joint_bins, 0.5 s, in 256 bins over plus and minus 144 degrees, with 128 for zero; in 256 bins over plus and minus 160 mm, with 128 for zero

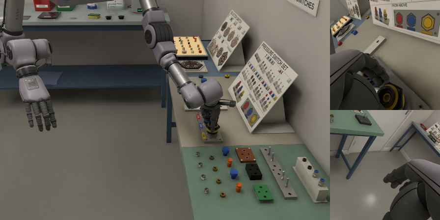R joints -22 12 135 6 -76 9, 352 -300 214, 0 0 -100, 100 0 0, 96, tips 15 -12 123, 26 105 124, 5 106 125, -16 106 122, -40 102 103. L joints 38 -6 29 -28 -96 144, 502 303 66, 1 1 -100, 70 -71 0, 63, tips 15 -8 124, 24 -86 126, 5 -86 125, -11 -40 66, -27 -38 59. Torso joints 694. Base. Camera 1361 -521 781, -72 49 -49, 56 83 1

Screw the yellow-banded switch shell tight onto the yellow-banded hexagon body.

128 128 128 128 128 128 255 128 128 128 128 128 128 128 128 128 128 128 128 128 128 128 129 128 127 128 128 128 164 128 126 128 128 128 128 128 130 128 128 128 128 128 128 128 128 128 128 128
